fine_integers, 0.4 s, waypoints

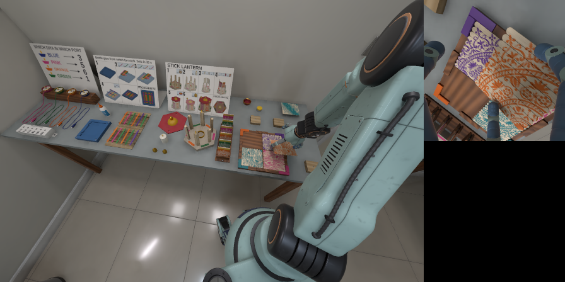R 346 -283 95, 31 -11 -94, -88 33 -33, 117, tips 0 -73 146, 56 30 148, -56 30 148. Base. Camera 40 193 725, 53 -13 -84, -24 -97 0
34614,-28279,9468,-16646,23916,-4018,11720,0,-7333,14650,5586,2996,14850,-5552,2994,14820,0,0,0

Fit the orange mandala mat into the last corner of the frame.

39314,-21998,9324,-21795,16802,-2622,10265,0,-7339,14646,4250,2766,14948,-4266,2752,14909,2,10,2
